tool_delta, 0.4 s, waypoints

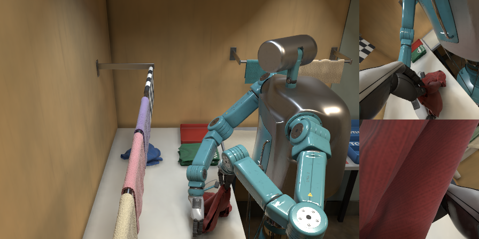R 77 973 964, 0 100 0, -9 0 -100, 17, tips 16 35 122, 21 63 124, 4 70 124. L 173 754 960, 0 100 0, 18 0 -98, 0, tips 15 -43 122, 20 -57 125, 5 -55 123. Base. Camera 986, 0 45 89, 100 0 0

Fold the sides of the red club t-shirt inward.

R500500502500500500501t499497501i500501500m500498500 L500500500t503484493i499513495m500504498 B500500500
